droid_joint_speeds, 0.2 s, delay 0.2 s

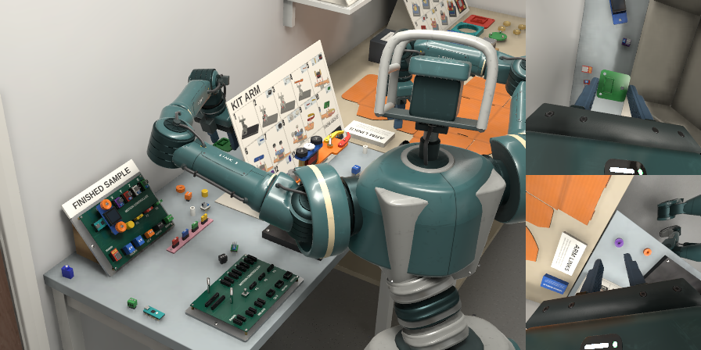R joints 109 34 -97 87 -75 94 -34, 504 -160 932, 1 -1 -100, -100 6 -1, 38. L joints 114 50 -115 83 -67 67 -22, 567 272 900, 23 -27 -94, -75 -66 0, 51. Torso joints 252. Base. Camera -1143 664 1935, 81 -23 -54, -27 -96 0

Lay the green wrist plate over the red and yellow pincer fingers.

[0.01, 0.00, 0.00, 0.00, 0.00, 0.01, 0.00, 0.66, 0.40, -0.11, 0.11, -0.35, 0.27, 0.61, -0.47, 0.64, -0.003, 0.000, 0.000, 0.00]
